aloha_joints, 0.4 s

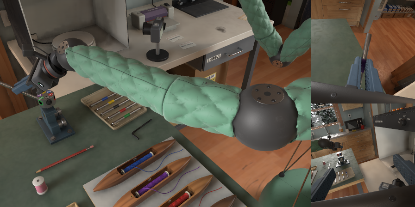R joints 5 30 30 135 -116 62 -11, 641 -461 322, 93 36 -7, 36 -93 2, 110. L joints 82 13 -87 54 -148 47 69, 1188 24 166, 86 0 -51, 4 -100 7, 9. Torso joints 642. Camera 807 681 643, -2 -77 -64, -100 2 0
[1.430, 0.226, -1.520, 0.946, -2.589, 0.817, 1.201, 0.08, 0.088, 0.528, 0.527, 2.352, -2.026, 1.084, -0.197, 1.00, 0.642]

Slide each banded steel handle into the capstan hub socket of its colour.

[1.427, 0.230, -1.520, 0.957, -2.591, 0.824, 1.204, 0.00, 0.088, 0.528, 0.527, 2.351, -2.026, 1.084, -0.198, 1.00, 0.642]
